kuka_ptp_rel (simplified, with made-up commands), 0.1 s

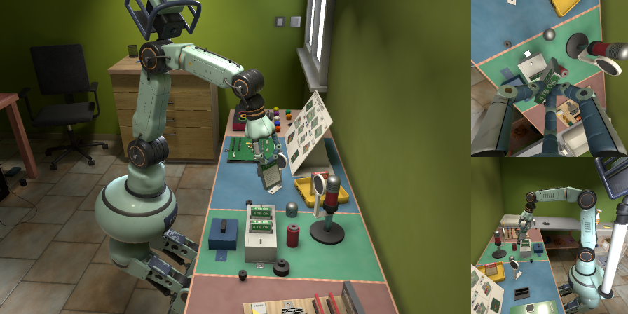R joints 22 -3 95 8 63 22, 443 -146 257, 25 -4 -97, 67 -71 21, 8, tips 0 -17 145, 7 7 143, -6 6 143. Torso joints 127. Base. Camera 557 -1151 820, -19 86 -48, 98 20 -2

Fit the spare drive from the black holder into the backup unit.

PTP_REL {A1 2.01, A2 3.91, A3 -4.55, A4 -0.46, A5 4.32, A6 7.02}
GRIP(19.9)
